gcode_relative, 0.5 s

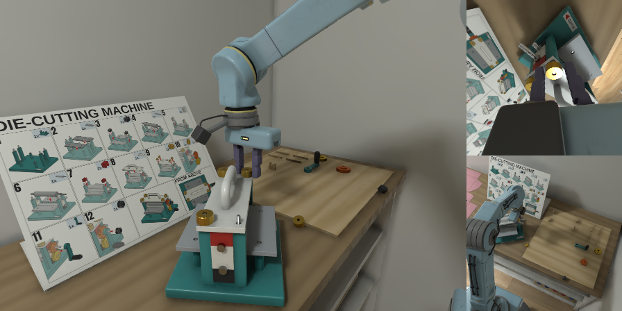R 549 81 143, 0 0 -100, -100 -5 0, 30. Base. Camera 227 464 336, 64 -70 -32, -75 -66 -3

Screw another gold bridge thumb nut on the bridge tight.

G91 G1 X-8.1 Y11.3 Z0.4 A0.1 B-0.1 C59.9 S29.6
